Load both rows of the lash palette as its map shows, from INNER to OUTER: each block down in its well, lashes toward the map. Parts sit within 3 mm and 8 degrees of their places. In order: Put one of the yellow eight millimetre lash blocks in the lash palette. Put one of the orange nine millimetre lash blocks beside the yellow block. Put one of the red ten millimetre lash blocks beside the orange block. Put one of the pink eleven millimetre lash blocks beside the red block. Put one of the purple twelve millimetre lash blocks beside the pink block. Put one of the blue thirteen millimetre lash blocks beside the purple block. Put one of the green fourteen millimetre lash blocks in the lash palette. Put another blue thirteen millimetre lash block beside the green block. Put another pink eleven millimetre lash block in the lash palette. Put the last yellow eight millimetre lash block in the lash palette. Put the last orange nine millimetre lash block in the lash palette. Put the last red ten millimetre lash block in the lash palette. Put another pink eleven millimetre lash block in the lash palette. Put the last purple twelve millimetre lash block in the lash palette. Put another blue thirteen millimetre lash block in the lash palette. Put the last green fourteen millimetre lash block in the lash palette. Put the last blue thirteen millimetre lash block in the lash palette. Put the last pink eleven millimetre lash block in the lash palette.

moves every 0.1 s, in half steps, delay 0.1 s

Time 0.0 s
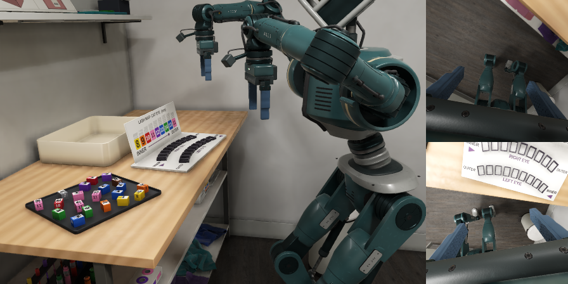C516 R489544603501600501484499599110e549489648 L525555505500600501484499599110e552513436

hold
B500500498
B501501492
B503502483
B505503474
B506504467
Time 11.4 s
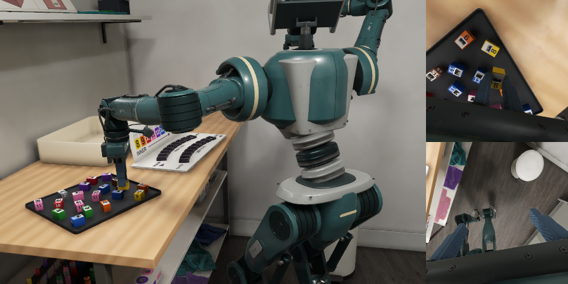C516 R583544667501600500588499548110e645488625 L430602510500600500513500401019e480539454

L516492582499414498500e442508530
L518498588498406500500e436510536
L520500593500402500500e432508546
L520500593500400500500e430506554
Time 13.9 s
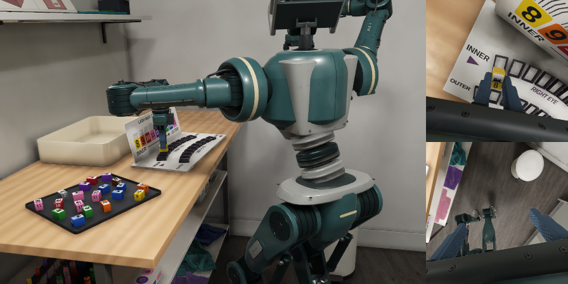C516 R583544667501600500588499548110e645489625 L446605595500600500497500600019e433545521

L487510505
L493514504
L498520501
L500522500
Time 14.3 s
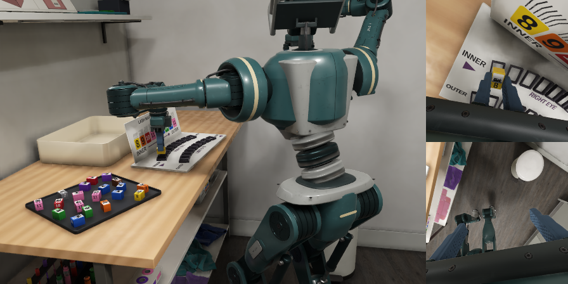C516 R583544667501600500588499548110e645489625 L444608596500600500498500600019e433545522

L500522500
L500520500
L500516500
L500512500
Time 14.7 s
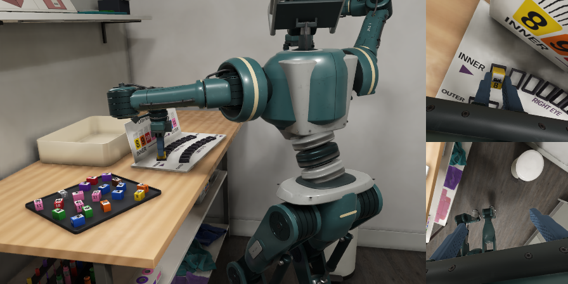C516 R583544667501600500588499548110e645489625 L444612595500600500498500600019e434547522

L500510500
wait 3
L500500500
hold
hold
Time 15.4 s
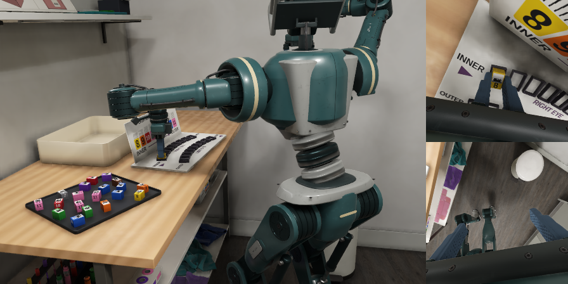C516 R583544667501600500588499548110e645489625 L444613596500600500498500600019e434547522

hold
L500500500500500500510
L500500500500500500506
hold
hold
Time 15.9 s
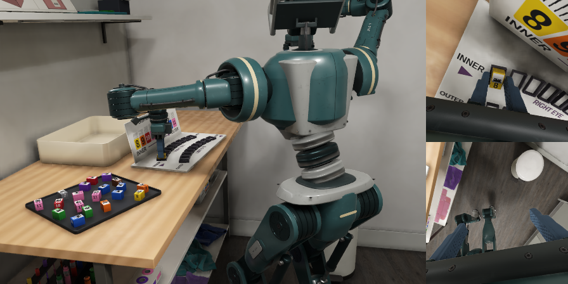C516 R583544667501600500588499548110e645489625 L444613596500600500498500600025e434547522

hold
L500496500
L500486500
L499468498
L497456487500496500500
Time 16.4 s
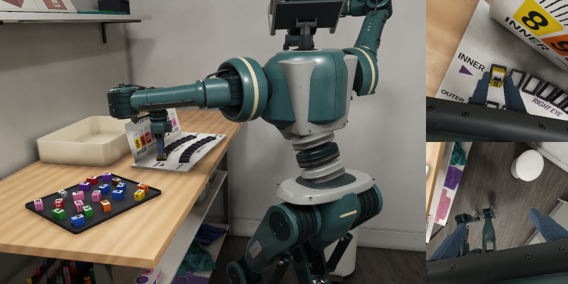C516 R583544667501600500588499548110e645489625 L444611596500600500498500600025e434547522

L491456467500486500500
L484464443500472500506
L477480413500452500500
L470492388500434500500
